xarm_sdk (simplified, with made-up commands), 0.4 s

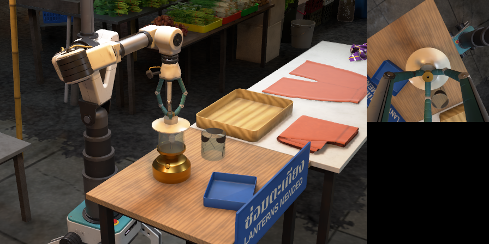R 450 -162 262, 0 0 -100, -37 93 0, 22, tips 0 -17 199, 15 9 199, -15 9 199. Base. Camera 1297 -1847 1092, -39 82 -42, 90 43 0
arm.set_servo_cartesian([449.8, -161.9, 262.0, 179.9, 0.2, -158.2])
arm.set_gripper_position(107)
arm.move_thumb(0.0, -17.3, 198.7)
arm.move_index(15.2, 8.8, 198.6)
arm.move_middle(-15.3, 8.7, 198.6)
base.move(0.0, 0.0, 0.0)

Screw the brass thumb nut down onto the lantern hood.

arm.set_servo_cartesian([449.9, -161.2, 262.4, 179.9, -0.2, -220.6])
arm.set_gripper_position(37)
arm.move_thumb(0.0, -6.5, 195.6)
arm.move_index(1.3, 1.7, 193.5)
arm.move_middle(-3.1, 0.6, 194.2)
base.move(0.0, -0.1, 0.0)
